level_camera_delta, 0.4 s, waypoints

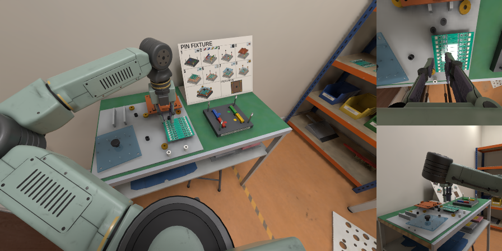R -87 401 404, 1 100 1, 97 -1 22, 25. Base. Camera 504, 0 74 67, 100 0 0

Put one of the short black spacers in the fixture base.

R419536465500503500500
